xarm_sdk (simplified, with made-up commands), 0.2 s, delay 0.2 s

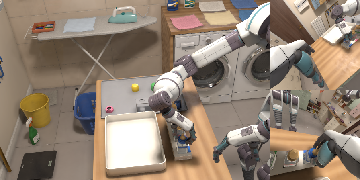R 616 -7 124, 0 -2 -100, -67 74 -2, 42, tips 21 27 153, 30 90 155, 6 88 154. L 600 354 352, 1 0 -100, -87 50 0, 119, tips 21 14 152, 30 -130 154, 6 -130 154. Base. Camera 1194 942 1268, -27 -75 -60, -92 38 -6
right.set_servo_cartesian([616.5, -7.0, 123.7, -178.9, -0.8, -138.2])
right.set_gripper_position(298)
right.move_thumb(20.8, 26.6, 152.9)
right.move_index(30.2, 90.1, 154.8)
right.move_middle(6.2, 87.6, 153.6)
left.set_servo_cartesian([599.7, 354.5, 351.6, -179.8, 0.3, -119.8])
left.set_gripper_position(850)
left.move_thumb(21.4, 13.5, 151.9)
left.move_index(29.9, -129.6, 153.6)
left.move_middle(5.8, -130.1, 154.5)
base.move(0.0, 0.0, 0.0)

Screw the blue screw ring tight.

right.set_servo_cartesian([615.1, -9.3, 121.4, -179.5, 0.2, -187.6])
right.set_gripper_position(192)
right.move_thumb(23.2, 43.7, 150.0)
right.move_index(29.7, 77.0, 152.5)
right.move_middle(6.2, 84.3, 152.9)
left.set_servo_cartesian([599.3, 353.4, 351.9, -179.8, 0.4, -119.9])
